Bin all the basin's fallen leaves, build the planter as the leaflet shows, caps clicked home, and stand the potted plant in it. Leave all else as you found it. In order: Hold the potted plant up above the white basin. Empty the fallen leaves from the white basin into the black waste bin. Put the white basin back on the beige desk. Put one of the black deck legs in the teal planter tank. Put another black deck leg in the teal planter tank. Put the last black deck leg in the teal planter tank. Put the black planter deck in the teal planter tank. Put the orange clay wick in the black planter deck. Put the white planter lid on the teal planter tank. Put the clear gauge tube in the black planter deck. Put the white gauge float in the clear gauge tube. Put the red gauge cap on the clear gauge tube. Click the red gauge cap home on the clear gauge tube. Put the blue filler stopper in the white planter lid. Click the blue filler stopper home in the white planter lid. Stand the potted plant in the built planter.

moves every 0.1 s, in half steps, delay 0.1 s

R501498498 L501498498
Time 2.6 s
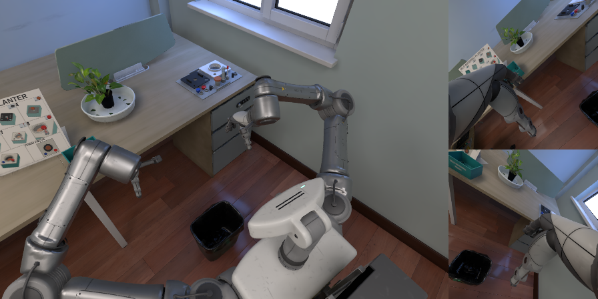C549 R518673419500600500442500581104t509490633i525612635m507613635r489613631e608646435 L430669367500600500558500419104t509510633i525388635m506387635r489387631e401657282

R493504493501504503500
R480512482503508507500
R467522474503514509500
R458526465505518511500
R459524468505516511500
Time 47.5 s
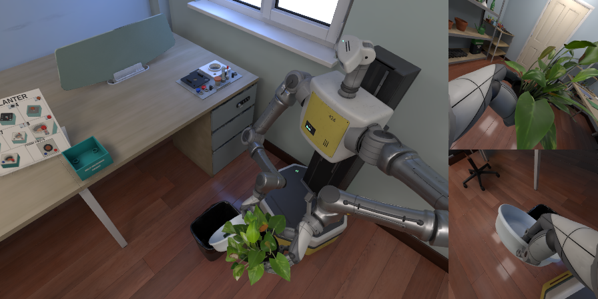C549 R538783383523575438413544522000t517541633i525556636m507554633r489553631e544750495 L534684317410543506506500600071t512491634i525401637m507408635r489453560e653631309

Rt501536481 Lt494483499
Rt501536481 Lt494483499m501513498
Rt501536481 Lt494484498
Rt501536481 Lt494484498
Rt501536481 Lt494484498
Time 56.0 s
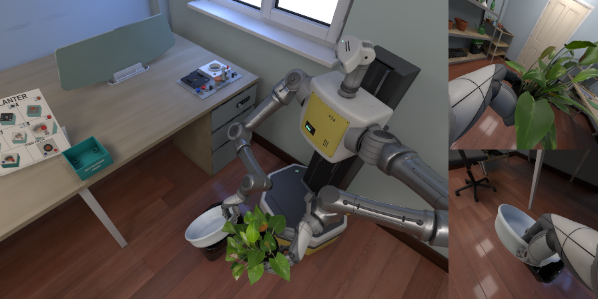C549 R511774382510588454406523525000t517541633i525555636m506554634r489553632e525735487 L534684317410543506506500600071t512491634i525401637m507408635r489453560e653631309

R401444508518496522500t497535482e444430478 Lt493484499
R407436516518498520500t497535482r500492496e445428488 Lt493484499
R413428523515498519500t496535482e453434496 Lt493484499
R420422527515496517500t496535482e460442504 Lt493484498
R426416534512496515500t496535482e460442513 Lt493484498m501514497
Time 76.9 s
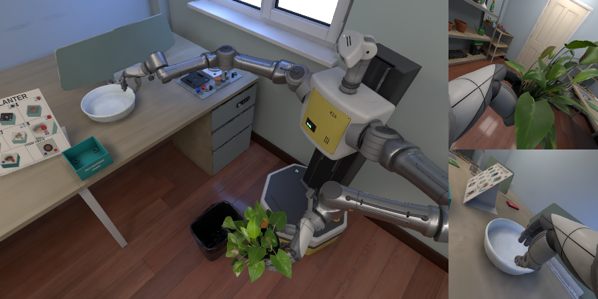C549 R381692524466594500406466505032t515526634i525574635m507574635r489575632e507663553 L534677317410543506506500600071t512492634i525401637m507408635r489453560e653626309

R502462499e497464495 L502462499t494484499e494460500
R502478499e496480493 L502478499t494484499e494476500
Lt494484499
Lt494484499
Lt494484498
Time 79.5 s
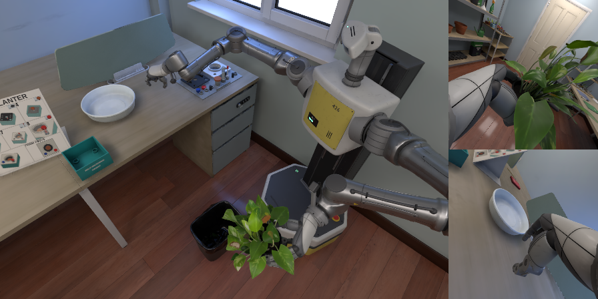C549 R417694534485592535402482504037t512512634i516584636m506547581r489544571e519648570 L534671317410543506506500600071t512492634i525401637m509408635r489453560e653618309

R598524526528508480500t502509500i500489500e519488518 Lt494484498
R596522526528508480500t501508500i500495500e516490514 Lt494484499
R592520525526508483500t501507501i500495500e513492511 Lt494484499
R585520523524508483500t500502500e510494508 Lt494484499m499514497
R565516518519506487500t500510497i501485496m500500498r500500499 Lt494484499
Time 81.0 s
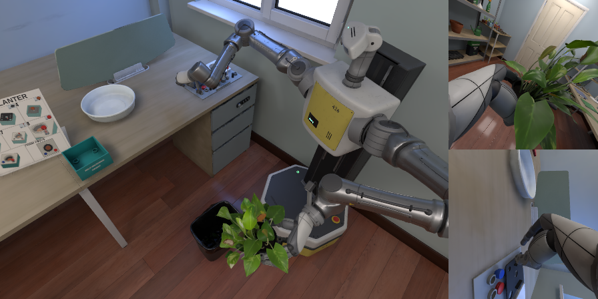C549 R453702548509577564401500514013t515530634i517571635m507547580r489544571e530642577 L528671319410543509510500600071t512492634i525401637m508408635r489453560e649619306

Lt495483499 B518536438
Lt495484499 B519538434
Lt495484499 B518536437
Lt495484499 B515531445
Lt495484499 B511523459
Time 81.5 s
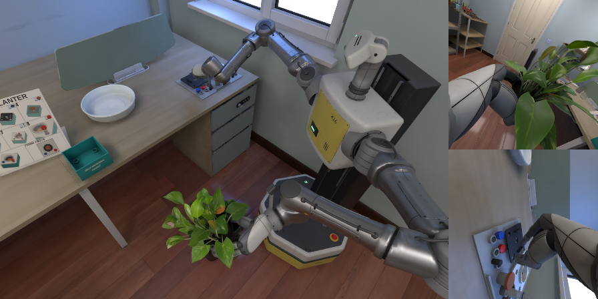C549 R476701565522576560406500535013t515530634i517571635m507547580r489544571e557642577 L498672324415543529532500595071t512492634i525401637m508408635r489453560e614619287

Lt495484499 B506513477
Lt495484499
Lt495484499
R502500503 Lt495484499
Lt495484499
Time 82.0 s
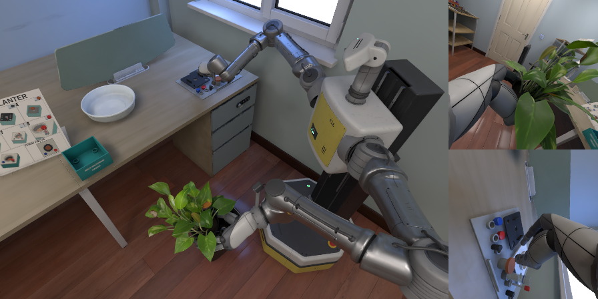C549 R483701569526577559409500541013t515530634i517571635m507547580r489544571e567642576 L491671328416543534537500593071t512492634i525401637m508408635r489453560e601619282

Lt495484499
Lt495484499
Lt495484499
Lt495484499
Lt495484499
Lt495484499
Lt495484499
Lt496484499
Lt496484499
Lt496484499
Lt496484499
Lt496484499
Lt496484499
R503500501 Lt496484499
R503512501 Lt496484499
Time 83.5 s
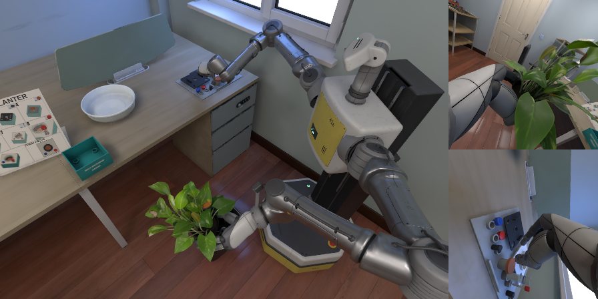C549 R482702569526577559409500540013t515530634i517571635m507547580r489544571e566642576 L491671328416543534537500593071t512492634i525401637m508408635r489453560e601619282

R502526503 Lt496484499
R503544505500502500500 Lt496484499
R504556507 Lt496484499
R503554505 Lt496484499
R502546503 Lt496484499
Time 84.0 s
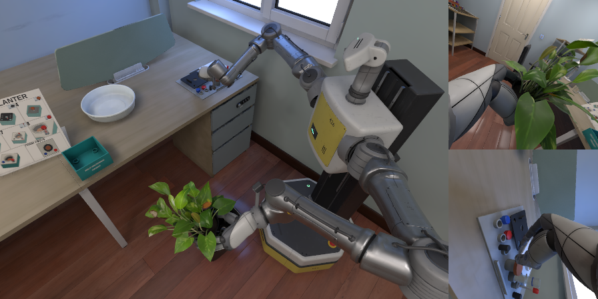C549 R483710570527576559409500541013t515530634i517571635m507547580r489544571e565646576 L491671328416543534537500593071t512492634i525401637m508408635r489453560e601619282

R502534499 Lt496484499
R502524499 Lt496484499
R502510499 Lt496484499
Lt496484499
Lt496484499
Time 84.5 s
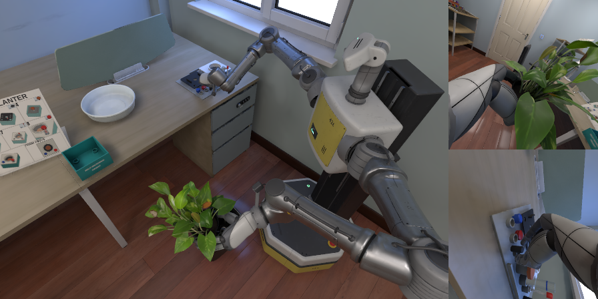C549 R482719570527576559409500541013t515530634i517571635m507547580r489544571e564650576 L491671328416543534537500593071t512492634i525401637m508408635r489453560e601619282

Lt496484499
Rt500503500 Lt497484499
Rt501506500i500497501 Lt497484499
Rt501506500 Lt497484499
Rt501506500i500496500 Lt497484499
Rt501505500i500494500 Lt497484499
Rt501505500i500494500 Lt497484499m499514498
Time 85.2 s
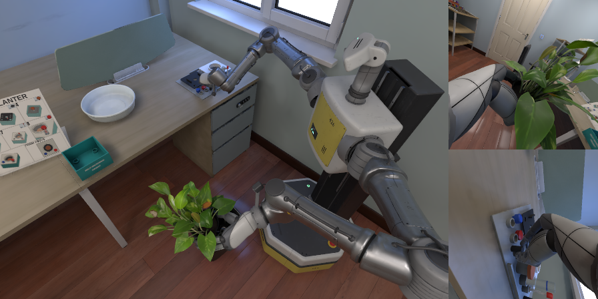C549 R482719570526577559409500541006t516536634i517568636m507547580r489544571e564650576 L491671328416543534537500593071t512492634i525401637m508408635r489453560e601619282

Rt500501499i500498499 Lt497484499
Rt501506498i501494498m500500499r500500499 Lt497484499
Rt501512496i502489496m500500496r500500497 Lt497484499
Rt501515495i502486495 Lt497484499
Rt501515495r500500497 Lt497484499
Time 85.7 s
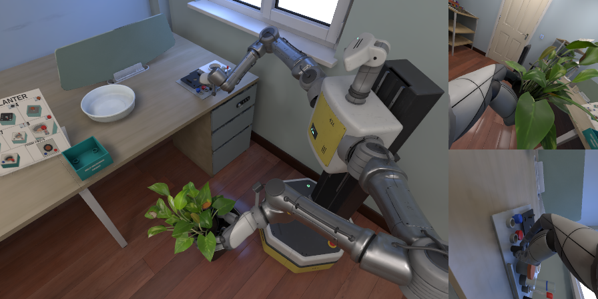C549 R482719570526577559409500541002t516538634i517565636m507547579r489544570e564650576 L491671328416543534537500593071t512492634i525401637m507408635r489453560e601619282

Rt501515495m500500497r500500497 Lt497484499
Rt501515495m500500497r500500497 Lt497484499
Rt501514495m500500497r500500497 Lt497484499
Rt501514495m500500497r500501497 Lt497484499
R503496501t501514495m500500497r500501497 Lt497484499
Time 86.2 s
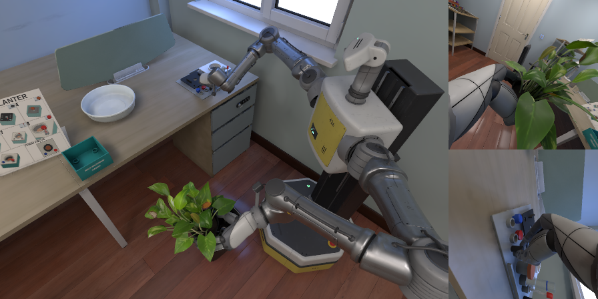C549 R482719570526577559409500541001t517539634i517565635m507548574r489544565e564650576 L491671328416543534537500593071t512492634i525401637m507408635r489453560e601619282

R503486501t501514495m500500497r500501497 Lt497484499
R502470499t501514496m500500497r500501497 Lt497484499
R502452499t501514496m500500497 Lt497484499
R503440501t501514496m500501497r500501499 Lt497484499
R503440501t501514495r500501499 Lt497484499
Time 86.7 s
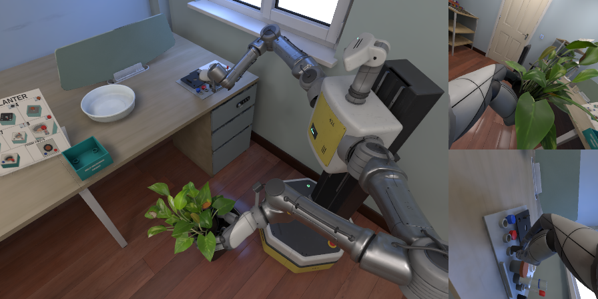C549 R483712570526577559409500541002t517539634i517565635m507548569r489546561e565647576 L491671328416543534537500593071t512492634i525401637m507408635r489453560e601619282

R502446499t501514495 Lt497484499
R500460500t501514495 Lt496484499
R501474502t501514495 Lt496484499
R503486501t501514495 Lt496484499
Rt500514495i502486495 Lt496484499
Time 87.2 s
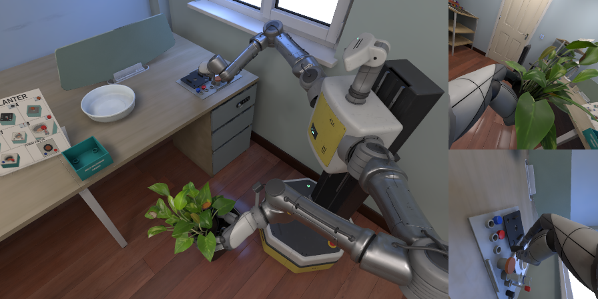C549 R483702570526577559409500541002t517539634i517565635m507549568r489546560e567642576 L491671328416543534537500593071t512492634i525401637m507408635r489453560e601619282

Rt500514495 Lt496484499
Rt500514495 Lt496484499
Rt500514495 Lt496484499
Rt500514495 Lt496484499 B500497505
Rt500514496 Lt496484499 B499493513
Rt500514496 Lt496484499 B499487523
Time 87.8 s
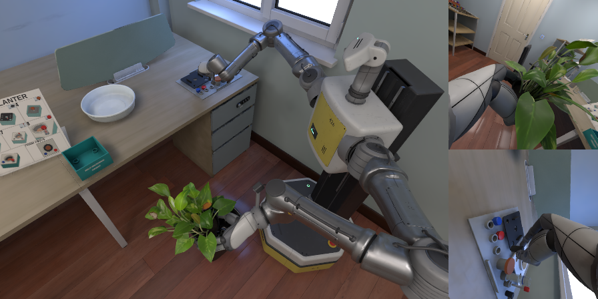C549 R481701569526576559409500540002t517539634i517565635m507549568r489546560e566642576 L492671327416543533536500593071t512492634i525401637m507408635r489453560e602619282

Rt500514495 Lt496484499 B499482532
Rt500514495 Lt496484499 B499476541
Rt500514495 Lt496484499 B499472549
Rt500514495 Lt496484499 B499467557
Rt500514495 Lt496484499 B499464564
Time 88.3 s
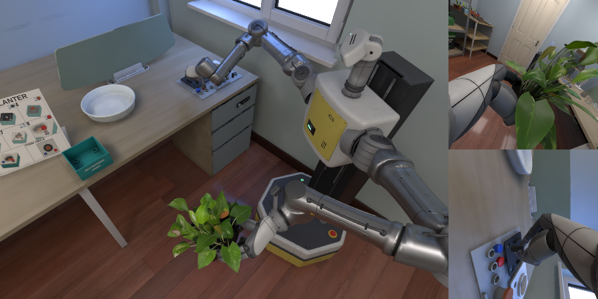C549 R462701558517577562404500527002t517539634i517565635m507549568r489546560e548642577 L506671320412543521523500597071t512491634i525401637m507408635r489453560e620619290

Rt500514495 Lt496484499 B498461570
Rt500514495 Lt496484499 B499458575
Rt500514495 Lt496484499 B499455579
Rt500514496 Lt496484499 B499453581
Rt500514496 Lt496484499 B499452583
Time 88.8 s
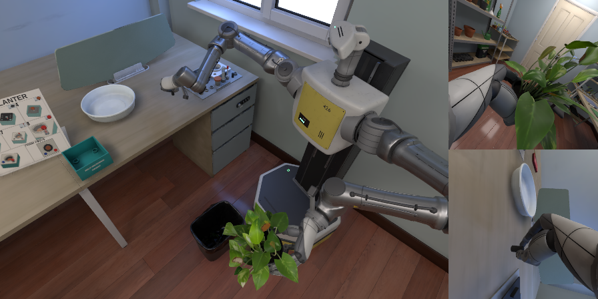C549 R431701530500577564400500500002t517539634i517565635m507549568r489546560e509642571 L537671312410543496496500600071t512491634i525401637m507408635r489453560e653619312

Rt500514495 Lt496484499 B500452585
Rt500514495 Lt496484499 B500453583
Rt500514495 Lt496484499 B499454582
Rt500514495 Lt496484499 B499455579
Rt500514495 Lt496484499 B499458575
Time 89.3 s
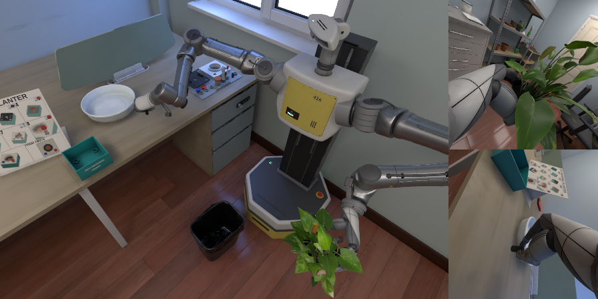C549 R405702489481577561405500470002t517539634i517565635m507549568r489546560e468642552 L573671313415543469466500594071t512491634i525401637m507408635r489453560e683619349

Rt500514495 Lt496484499 B499460570
Rt500514495 Lt496484499 B499464564
Rt500514495 Lt496484499 B499467558
Rt500514495 Lt496484499 B499471551
Rt500514496 Lt496484499 B499476542
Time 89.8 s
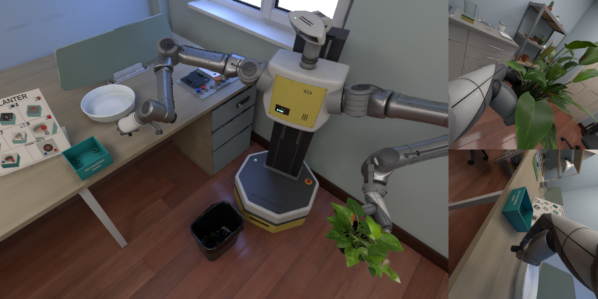C549 R395702452467577555414500448002t517539634i517565635m507549568r489546560e440642527 L599671321425543450445500583071t512491634i525401637m507408635r489453560e699619384

Rt500514496 Lt496484499 B499482533
Rt500514495 Lt496484499 B499487524
Rt500514495 Lt496484499 B499492514
Rt500514495 Lt496484499
Rt500514495 Lt495484499
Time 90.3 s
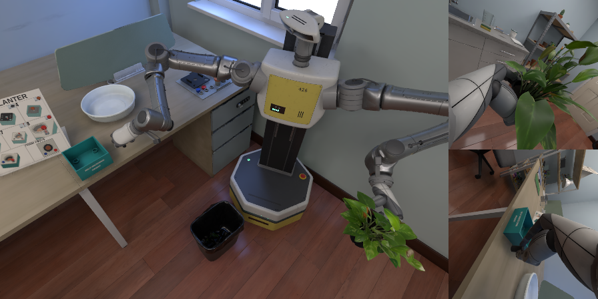C549 R393702438462577552420500441002t517539634i517565635m507549568r489546560e430642514 L609671326430543443437500578071t512491634i525401637m507408635r489453560e703619401

Rt500514495 Lt495484499
Rt500514495 Lt495484499
Rt499514495 Lt495484499
Rt499514495 Lt495484499
Rt499514495 Lt495484499
Rt499514495 Lt495484499
Rt499514495 Lt495484499
Rt499514496 Lt495484499
Rt499514496 Lt495484499
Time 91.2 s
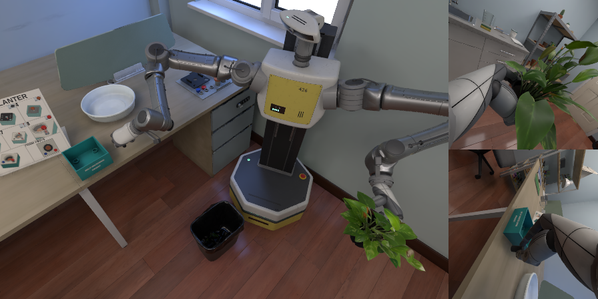C549 R393702438462577552420500441002t517539634i517565635m507549568r489546560e430642514 L609671326430543443437500578071t512491634i525401637m507408635r489453560e703619401

R492498503500504500500t499514495 Lt495484499
R479498505500508500500t499514495 Lt495484499
R462500507500516500500t499514495 Lt495484498
R445500510500522500500t499514495 Lt495484498
R433500512500528500500t499514495 Lt495484499
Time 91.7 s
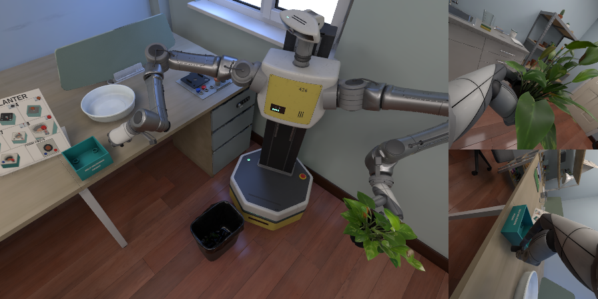C549 R389702439465577554416500446002t517539634i517565635m507549568r489546560e429643513 L609671326430543443437500578071t512491634i525401637m507408635r489453560e703619401

R423500514499532502500t499514495 Lt495484499
R421500513499534502500t499514495 Lt495484499
R418500514499534502500t499514495 Lt495484499
R417500516499532502500t499514495 Lt495484499
R418500514501532503500t499514495 Lt495484499
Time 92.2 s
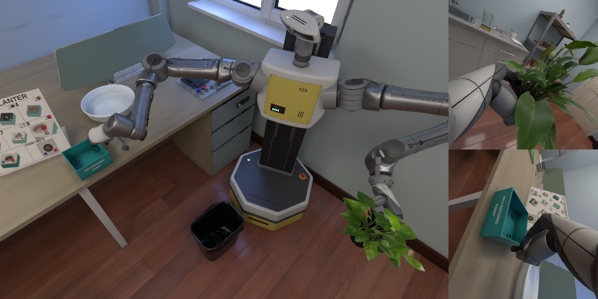C549 R370702442483577562404501472002t517539634i517565635m507549568r489546560e428650503 L609671326430543443437500578071t512491634i525401637m507408635r489453560e703619401

R427498514501528503500t499514495e504522432 Lt495484499
R440498511501524503500t499514495 Lt495484499
R455496508501518503500t499514495 Lt495484499
R472498506499510502500t499514496 Lt495484499
R487498504499504502500t499514496 Lt495484499
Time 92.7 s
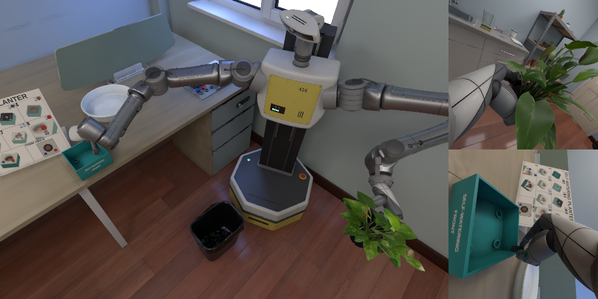C549 R352703445499577564400501497002t517539634i517565635m507549568r489546560e429656487 L609671326430543443437500578071t512491634i525401637m507408635r489453560e703618401

Rt499514495 Lt495484499
R502496501501500503500t499514495 Lt495484498
R502496501t499514495 Lt495484498
Rt499514495 Lt495484499
Rt499514495 Lt495485499
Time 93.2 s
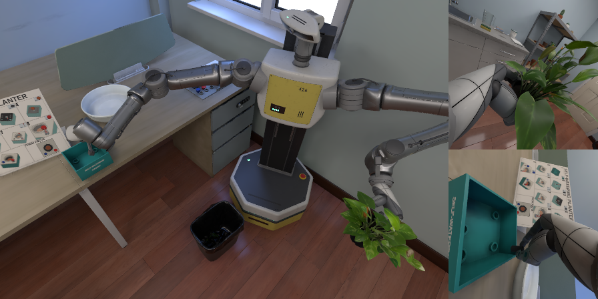C549 R350703445500577564400500499002t517539634i517565635m507549568r489546560e430656485 L609671326430543443437500578071t512491634i525401637m507408635r489453560e703618401

Rt499514495 Lt495484499
Rt499514495 Lt495484499
Rt499514495 Lt495484499
Rt499514495 Lt494484499
Rt499514495 Lt494484499
R504508502t499514495 Lt494484499
R504522502t499514495 Lt494484499
R504540500t499514495 Lt494484498
R504550500t499514495 Lt494484498
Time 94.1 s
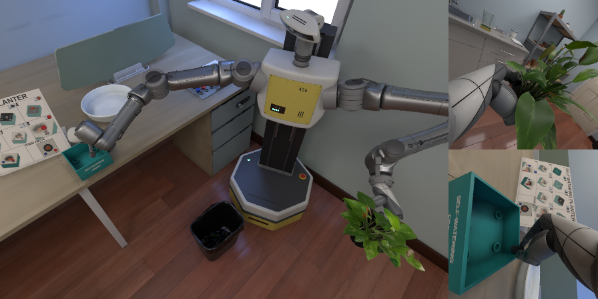C549 R351706445499577564400500499002t517539634i517565635m507549568r489546560e430658485 L609671326430543443437500578071t512491634i525401637m507408635r489453560e703618401

R504550500t498514495 Lt494484498
R504542502t498514495 Lt494484499
R501528503t498514495 Lt494484499
R501516503t498514495 Lt494484499
R504506502t498514495 Lt494484499
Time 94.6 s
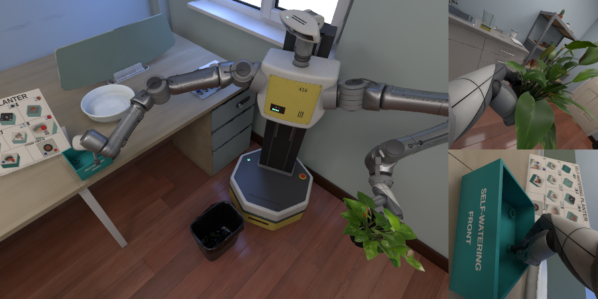C549 R351717445499576564400500499002t517538634i517565635m507549568r489546560e430664484 L609671326430543443437500578071t512491634i525401637m507408635r489453560e703618401

Rt498514495 Lt494484499
R502498501t498514496 Lt494484499
Rt498514496 Lt494484499
Rt498514495 Lt494484498
R504500502t498514495 Lt494484498
